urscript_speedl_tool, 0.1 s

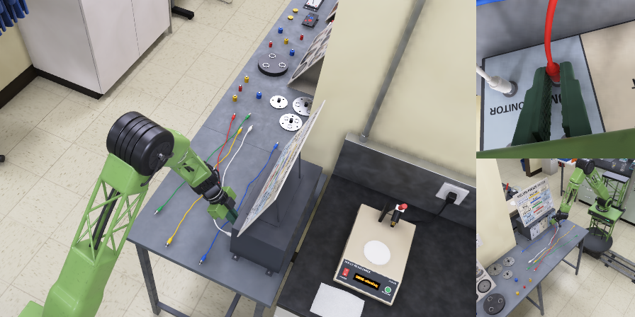R 81 1463 835, 55 79 -25, 42 0 91, 12. Base. Camera 1509, 4 79 61, 100 -5 0

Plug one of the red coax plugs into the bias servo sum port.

speedl(in_tool([0.001, 0.000, 0.000, 0.00, -0.07, -0.04]), a=5)
rq_move(195)
set_base([0.000, 0.000, 0.00])
